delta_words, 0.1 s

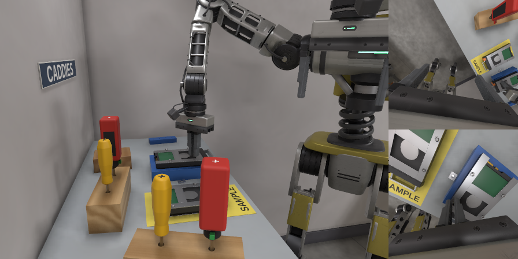R 5 289 743, 0 100 -1, -84 0 54, 7. L 256 60 446, 0 100 0, -85 0 53, 110. Base. Camera 376, 1 28 96, 100 -2 0

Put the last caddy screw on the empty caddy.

R left 1 down 1 close 7 L right 0 B500500500
